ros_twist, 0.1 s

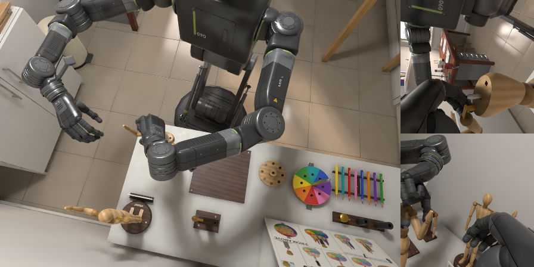R 536 -185 313, -6 57 -82, 68 62 38, 50, tips 15 14 125, 21 79 126, 4 80 125, -12 80 122, -27 82 109. L 490 -46 303, 14 -61 -78, 97 25 -1, 33, tips 15 -23 124, 24 -71 126, 6 -70 125, -10 -40 62, -22 -40 57. Base. Camera 645 222 1033, -30 -14 -94, -43 90 0

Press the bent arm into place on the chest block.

right_twist: {linear: {x: 0.000, y: 0.000, z: 0.000}, angular: {x: 0.00, y: 0.00, z: 0.00}}
right_gripper: {position: 0.050}
right_thumb: {thumb_x: 0.000, thumb_y: 0.000, thumb_z: 0.000}
right_index: {index_x: 0.000, index_y: 0.000, index_z: 0.000}
right_middle: {middle_x: 0.000, middle_y: 0.000, middle_z: 0.000}
right_ring: {ring_x: 0.000, ring_y: 0.000, ring_z: 0.000}
right_little: {little_x: 0.000, little_y: 0.000, little_z: 0.000}
left_twist: {linear: {x: -0.004, y: 0.002, z: 0.008}, angular: {x: 0.00, y: 0.00, z: 0.00}}
left_gripper: {position: 0.033}
left_thumb: {thumb_x: 0.000, thumb_y: 0.000, thumb_z: 0.000}
left_index: {index_x: 0.000, index_y: 0.000, index_z: 0.000}
left_middle: {middle_x: 0.000, middle_y: 0.000, middle_z: 0.000}
left_ring: {ring_x: 0.000, ring_y: 0.000, ring_z: 0.000}
left_little: {little_x: -0.004, little_y: -0.001, little_z: 0.023}
cmd_vel: {linear: {x: 0.000, y: 0.000}, angular: {z: 0.00}}
